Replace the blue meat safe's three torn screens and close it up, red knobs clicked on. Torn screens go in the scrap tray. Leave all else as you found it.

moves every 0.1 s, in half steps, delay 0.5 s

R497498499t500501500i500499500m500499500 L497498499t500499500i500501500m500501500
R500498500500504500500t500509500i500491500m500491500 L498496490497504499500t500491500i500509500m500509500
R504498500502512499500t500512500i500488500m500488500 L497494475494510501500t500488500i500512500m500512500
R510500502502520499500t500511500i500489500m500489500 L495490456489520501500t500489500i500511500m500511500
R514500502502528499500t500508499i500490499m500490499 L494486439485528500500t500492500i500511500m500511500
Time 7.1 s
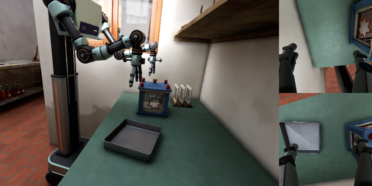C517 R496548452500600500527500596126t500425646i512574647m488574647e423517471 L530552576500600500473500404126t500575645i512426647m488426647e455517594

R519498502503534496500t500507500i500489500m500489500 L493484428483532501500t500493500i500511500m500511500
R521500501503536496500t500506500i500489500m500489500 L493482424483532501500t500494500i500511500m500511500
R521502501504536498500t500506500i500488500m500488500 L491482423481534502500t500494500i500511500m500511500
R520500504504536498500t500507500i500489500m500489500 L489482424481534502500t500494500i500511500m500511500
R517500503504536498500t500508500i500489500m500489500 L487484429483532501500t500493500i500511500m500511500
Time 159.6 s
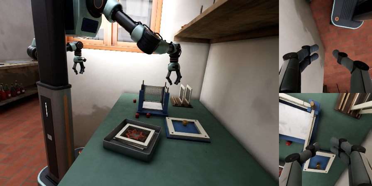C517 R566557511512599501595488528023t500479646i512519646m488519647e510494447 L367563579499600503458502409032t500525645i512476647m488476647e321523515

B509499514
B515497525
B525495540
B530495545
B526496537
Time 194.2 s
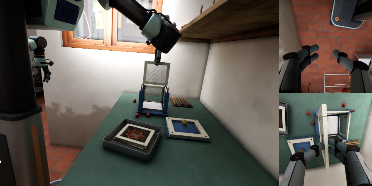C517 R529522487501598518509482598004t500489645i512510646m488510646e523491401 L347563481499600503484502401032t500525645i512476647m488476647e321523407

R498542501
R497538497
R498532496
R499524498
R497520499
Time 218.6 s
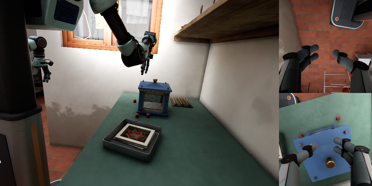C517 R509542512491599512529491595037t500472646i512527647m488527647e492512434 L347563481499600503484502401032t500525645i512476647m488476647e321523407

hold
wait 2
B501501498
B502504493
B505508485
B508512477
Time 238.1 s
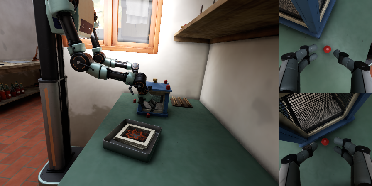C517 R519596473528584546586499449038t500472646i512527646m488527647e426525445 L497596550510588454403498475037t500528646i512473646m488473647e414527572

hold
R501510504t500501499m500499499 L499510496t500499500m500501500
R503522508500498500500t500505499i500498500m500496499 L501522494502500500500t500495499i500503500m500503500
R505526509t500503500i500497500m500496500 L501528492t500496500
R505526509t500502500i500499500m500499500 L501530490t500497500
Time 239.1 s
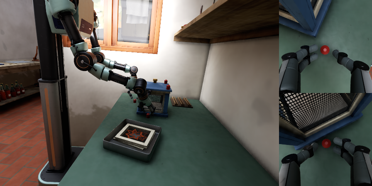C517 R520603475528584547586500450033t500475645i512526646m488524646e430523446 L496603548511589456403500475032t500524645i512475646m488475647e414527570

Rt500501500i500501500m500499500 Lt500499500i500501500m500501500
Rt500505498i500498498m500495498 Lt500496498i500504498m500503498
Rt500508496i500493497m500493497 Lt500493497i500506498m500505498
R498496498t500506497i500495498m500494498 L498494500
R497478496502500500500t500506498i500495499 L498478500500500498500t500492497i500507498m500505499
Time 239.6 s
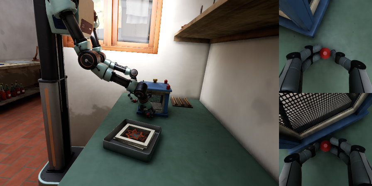C517 R521608477528584547586500450020t500480645i512517646m488517647e434522447 L496608547511589456403500475020t500519645i512483647m488482647e416527568

R493456493502498500500 L499458504
R477436483502494498500 L497434510499500494500
R462422473504492497500 L496416517499502490500m500506498
R457408478502490498500t500507498i500495498m500493498 L504406514t500491497i500508498
R460400489500488500500t500508498i500494498 L517400506500500498500i500508497
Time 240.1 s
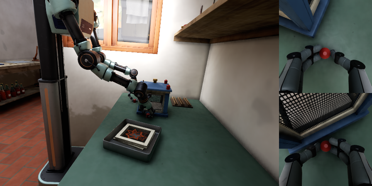C517 R521608477528584547586500450017t500482644i512516646m488516646e434522447 L496608546511589456403500475017t500518645i512483646m488483646e416527568

R474396500497486506500t500509497i500493498m500492498 L527400502505498503500t500490497m500507498
R483394506496484513500 L533402502507498507500
R487390510496480517500t500509497i500493498m500491497 L534398499505498505500i500508497
R486396514498476514500 L529404492505498503500
R480404531501478504500 L525410474500500502500
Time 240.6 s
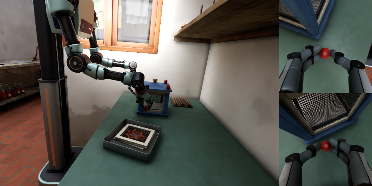C517 R514590472526583550589499454017t500482645i512516646m488516646e421527442 L497590549515588456403505476017t500517645i512484646m488484646e409528572

R473424542505484493500 L519426461496502501500
R479452537505494489500 L515450460494502501500
R489478526503504490500 L510470466494500503500
R498492514t500508497i500494498m500493497 L505486479496500503500
R501498504502502498500t500506498i500495499m500494498
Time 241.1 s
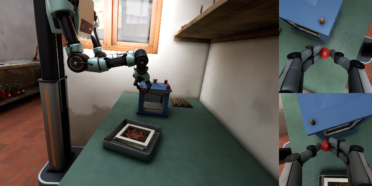C517 R509562474510586550595507469017t500482645i512516646m488516647e424526442 L505563549513591460403503474016t500517645i512484646m488484646e419526570

hold
hold
R502502512i500495498 L500504488
R505508525 L503510475
R508512531 L504512471
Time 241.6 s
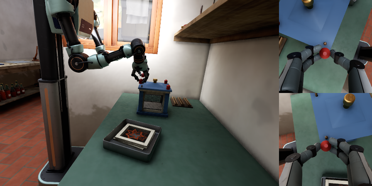C517 R505551482514584552596500474017t500482645i512516646m488516647e421526449 L509551540511589457403500475016t500517645i512484646m488484646e427523563

R508512529 L505512475498500498500
R505514520 L502516484
R499516506 L499518494
R496518501 L498516498
R496516501 L496514499
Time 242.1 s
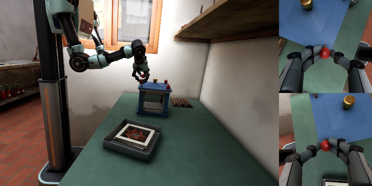C517 R506552485514584553596500473017t500482645i512516646m488516647e421526452 L510552538511589456403500475016t500517645i512484646m488484646e427523561

R498510500 L498510500
hold
hold
Rt500507498i500494498m500493498
Rt500505499i500496499m500495499 Lt500493497i500506498m500504499
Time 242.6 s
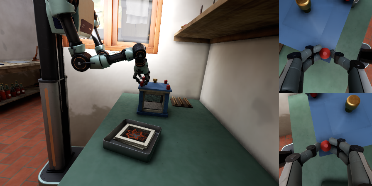C517 R507557489514584553596500473017t500482645i512516646m488516647e421526456 L511557534512589455403500475016t500517645i512484646m488484646e426523558

R498498500t500502500i500499500m500498500 Lt500497499i500502499m500502499
R498496500t500499500i500501500m500501500 L498496500t500501500i500499500m500499500
R498496500t500498500i500502500m500502500 L498494498t500502500i500498500m500498500
R498492500t500498500i500503500m500503500 L498490500t500503500i500497500m500497500
R498482498498496500500 L498480502498500498500
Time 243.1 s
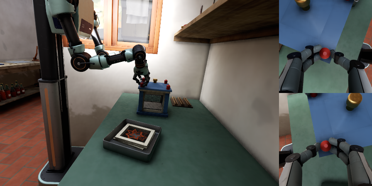C517 R507558489514584553596500473017t500482645i512516646m488516647e421526456 L511558534512589455403500475016t500517645i512484646m488484646e426523558

R498476498496492501500 L499472504494500499500t500496500i500504500m500504500
R498476498494488501500i500502500m500502500 L497474506492500499500
R499482496492484501500t500505500i500496500m500495500 L497480508492500497500t500495500
R499486496492484501500i500495500m500494500 Lt500495500i500505500m500505500
R498490498494488501500t500505500 Lt500495500i500505500m500505500
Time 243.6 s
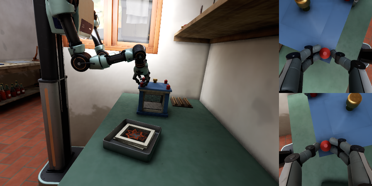C517 R507557489514584553596500473022t500479646i512518646m488518647e421526456 L511558534512589455403500475021t500520645i512482646m488482646e426523558

R498494498t500505500i500495500m500494499 L498502500t500496500i500505500m500505500
R498500498t500505500i500495500m500495500 Lt500487494i500510496m500510496
R498502498t500503500i500498500m500499500 L496502499t500499500i500502500m500502500
Rt500509496i500493497m500492497
R498500500t500502500i500498500m500498500 L498500500498500500500i500497502m500497502
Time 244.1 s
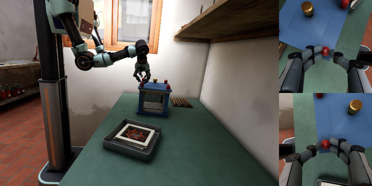C517 R507553488508587549599500485018t500482646i512517647m488517647e426524457 L511552535513586450403501475012t500515645i512486646m488486647e426524562

R498502500t500509496i500493497m500492497 L498500500m500498501
R498502500t500515492i500488495m500487494
R498502498t500497501i500501501m500502501 L498500498
R498508498 L498508498
R498516498t500493504 L498516498
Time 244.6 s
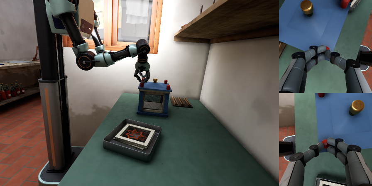C517 R507552488506587548599500487005t500489645i512511646m488510646e427524457 L511553535513586450403500475000t500508644i512492646m488492646e426524562

R496526501t500497502m500506502 L496526499
R496536503m500506503 L496538499
R497542506m500506503 L500540500
R499546506m500504503 L500546500
R501544506t500504499i500494499m500498499 L502546500m500505499
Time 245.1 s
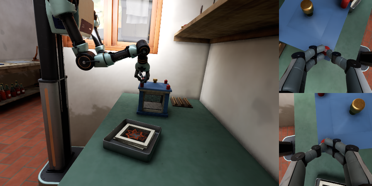C517 R507554487507587548599500487000t500492644i512507645m488505645e427524457 L511554536513585450403500475003t500511645i512491647m488490646e426524563

Rt500504499i500492498m500496498 L502546500t500500502i500503500
Lm500506498
Rm500495498 Li500504500m500507498
R503538504 L502542500i500505500m500508498
R503528504 L502532500t500501503
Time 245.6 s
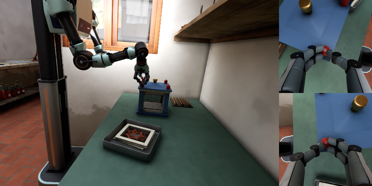C517 R507556487509587549599497487006t500490644i512514647m488512647e426524456 L510556535516584449403503475006t500510644i512488647m488487648e426524564

R500516502 L500518500t500507503i500500499m500503498
R498504500t500499500i500495499m500499499 L498508500t500516502i500491499m500495497
R496496501t500492501i500502499m500505499 L498498498t500518502i500489499m500493497
R496496503t500487501i500507499m500510500 Lt500515500i500489499m500492498
R497498505t500487502i500509500 L497494494t500503499i500495500m500494501
R495500507t500491501 L495498495t500497498i500499500
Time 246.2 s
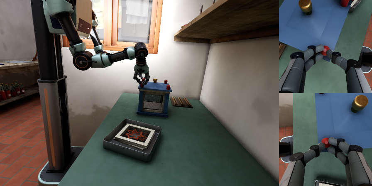C517 R507556487509586549599497487006t500490644i512515647m488512647e426524456 L510556536515584448403502475006t500510645i512488647m488487648e426524564

R497502506t500497500i500503500m500503500 L495502495t500495499
R499504504i500501500 L499504496
R501504504t500505500i500496500m500495500 L502506498t500496500i500503501m500503501
R501508504i500495500m500495500 L500508498t500495500i500504500m500504500
R500510502t500505500m500495500 L498512498t500495500i500505500m500505500
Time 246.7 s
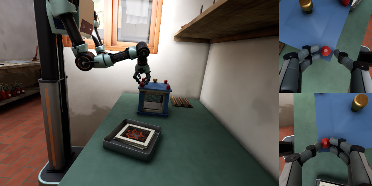C517 R507556487506587548599500487022t500479645i512519646m488519647e426525457 L511556535513585450403500475033t500529647i512477646m488480645e425524562

R498508500t500505500i500495500m500496500 Lt500495500i500506500m500505500
Rt500502499i500499499m500498499 Lt500495500i500505500m500505500
Rt500505498i500497499m500496498 Lt500497499i500502499m500502499
Rt500507497i500495498m500494498 L498500500t500493497i500505498m500505498
Rm500494498 Lt500490495i500508496m500508496
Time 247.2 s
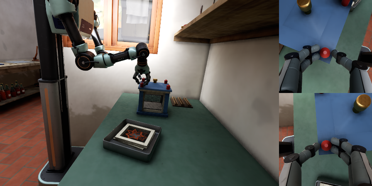C517 R507557489506587548599500487022t500479645i512519647m488518647e426524458 L511557534513585450403500475025t500522646i512479647m488480647e425524561

Rt500508497i500495498m500493498 Lm500508497
R496496499 L498496500t500489496i500509497m500509497
R496494499i500494498 L498494500i500508498
Rt500509497m500492498
Rt500510497i500493498m500491497 Lm500508498
L496494501
hold
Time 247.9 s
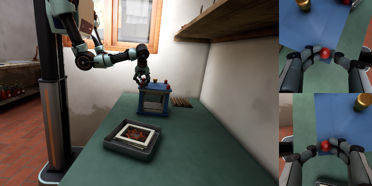C517 R507558489506587548599500487018t500482645i512517646m488517646e425524458 L511558534513585450403500475017t500518645i512483646m488484646e425524561

Ri500492498
R498494498
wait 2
Rt500507497i500495498m500493498 L498498500t500492497i500506498m500506498
R498496498t500503499i500498499m500498499 Lt500497499i500502499m500502499
Rt500499500i500501500m500501500 Lt500501500i500499500m500499500
R498490500t500498500i500502500m500502500 L496492501t500502500i500498500m500498500
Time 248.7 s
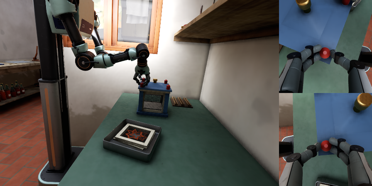C517 R507558489506587548599500487017t500482645i512516646m488517647e425524458 L511558534513585450403500475017t500518645i512483647m488484647e425524561

R496478499t500497500i500503500m500503500 L496478501t500503500i500497500m500497500
R494464497500500498500t500501500i500501500m500500499 L494464503502500498500t500500499i500499500m500500499
R482450484501500490500t500496500i500505500m500504500 L482450515501500490500t500504500i500495500m500495500
R468444470500500484500t500488500i500513500m500512500 L465444527500500484500t500512500i500488500m500487500
R459444463501500480500t500479500i500521500m500521500 L456444534501500480500t500521500i500480500m500479500
R459448463501500478500t500474500i500526500m500526500 L456450536501500478500t500526500i500475500m500475500
R468462470500500482500t500473500i500527500m500528500 L465462527500500482500t500527500i500472500m500473500
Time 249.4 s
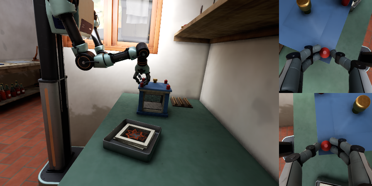C517 R507556489506587548599500487022t500480646i512518647m488519647e426524458 L511556534513585450403500475022t500520646i512481647m488481647e425524561

R479476481500500488500t500480500i500521500m500521500 L478474517500502488500t500520500i500479500m500479500
R490488489t500489499 L491488509
Li500495499m500495499
hold
Rt500499500
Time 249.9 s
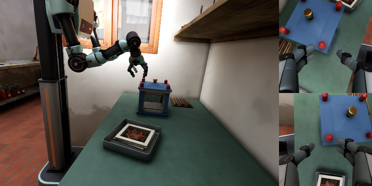C517 R500542481520585548598485487059t500461646i512537647m488537647e417527453 L503542541526583451404515475059t500539646i512463647m488463647e415527569

hold
hold
L496498501
R496500501
hold
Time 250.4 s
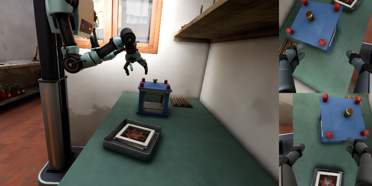C517 R497539479524584549597480487099t500442645i512558647m488558647e413528449 L501539544530582451405520476099t500559646i512442647m488442647e412527574

R498498498
hold
hold
hold
hold
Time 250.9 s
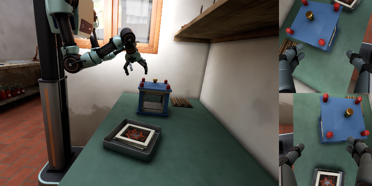C517 R497539479524584549597480487100t500441646i512558647m488558647e413528450 L500539544530582451405520476100t500559646i512442647m488442646e412527574

hold
hold
hold
hold
hold
